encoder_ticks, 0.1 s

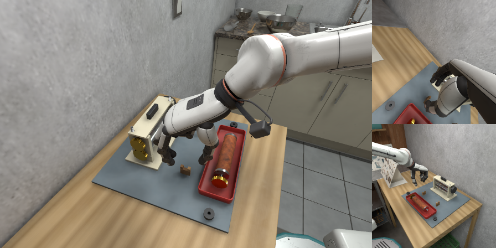R joints 28 1 114 17 40 -55, 580 -186 134, 0 -1 -100, 100 -2 0, 59, tips 21 26 176, 34 107 178, 8 107 178, -14 57 94, -31 55 84. Torso joints 436. Base. Camera 551 127 532, 7 -74 -67, -99 -10 0
2361,2058,3340,2241,2502,1419,59,21,26,176,34,107,178,8,107,178,-14,57,94,-31,55,84,436,0,0,2048

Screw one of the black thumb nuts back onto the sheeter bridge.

2336,2001,3441,2288,2467,1382,59,21,26,176,34,106,178,8,107,178,-14,57,93,-30,55,84,436,0,0,2048
